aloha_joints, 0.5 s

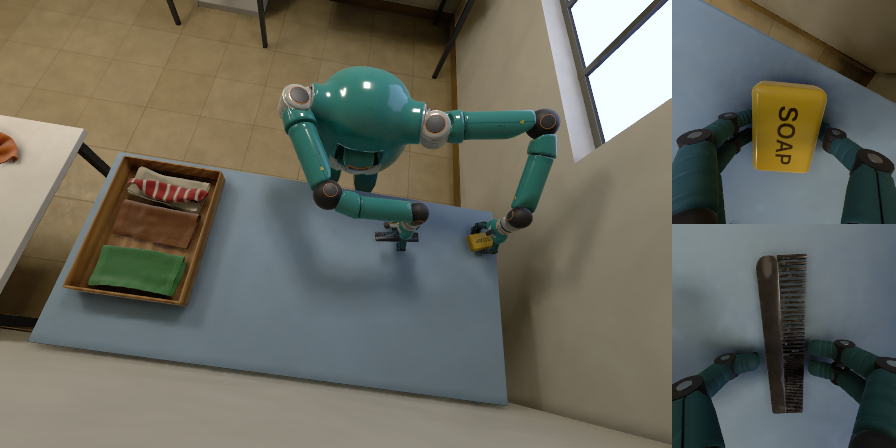R joints 110 0 -80 73 84 -84 -93, 356 211 1, 0 0 -100, -99 -16 1, 47, tips 0 -33 130, 12 31 130, -12 31 130. L joints 95 121 -102 111 -78 58 27, 326 544 21, 1 -1 -100, 93 37 0, 65, tips 0 43 146, 12 -39 147, -12 -40 147. Torso joints 411. Base. Camera 805 -89 1117, -38 4 -92, -13 99 10
[1.650, 2.107, -1.788, 1.933, -1.363, 1.005, 0.477, 0.51, 0.000, 0.043, 0.146, 0.012, -0.039, 0.147, -0.012, -0.040, 0.147, 1.925, -0.001, -1.393, 1.275, 1.462, -1.469, -1.618, 0.37, 0.000, -0.033, 0.130, 0.012, 0.031, 0.130, -0.012, 0.031, 0.130, 0.411, 0.000, 0.000, 0.000]

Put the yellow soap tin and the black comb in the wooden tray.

[1.650, 2.107, -1.788, 1.933, -1.363, 1.005, 0.477, 0.35, 0.000, 0.015, 0.140, 0.012, -0.018, 0.143, -0.012, -0.019, 0.143, 1.921, -0.002, -1.396, 1.273, 1.459, -1.466, -1.619, 0.37, 0.000, -0.032, 0.130, 0.012, 0.031, 0.131, -0.012, 0.032, 0.130, 0.411, 0.000, 0.000, 0.000]
